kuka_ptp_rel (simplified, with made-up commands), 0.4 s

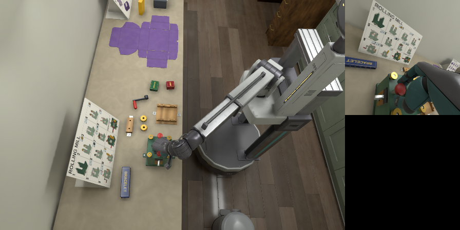R joints -42 97 236 -35 -89 78, 670 429 206, -1 1 -100, 80 -60 -1, 27, tips 14 24 122, 25 66 123, 7 67 122, -8 29 64, -17 31 56. Torso joints 704. Base. Camera 688 821 1370, -7 -47 -88, -100 3 6

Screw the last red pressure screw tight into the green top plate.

PTP_REL {A1 5.81, A2 0.58, A3 -55.0, A4 21.51, A5 22.52, A6 -50.48}
GRIP(35.7)
SET_thumb({thumb_x 0.9, thumb_y -0.3, thumb_z -0.3})
SET_index({index_x -1.0, index_y 6.8, index_z -0.7})
SET_middle({middle_x 0.0, middle_y 2.2, middle_z 0.0})
SET_ring({ring_x 0.4, ring_y 0.8, ring_z 10.6})
SET_little({little_x -0.9, little_y 0.3, little_z 8.5})
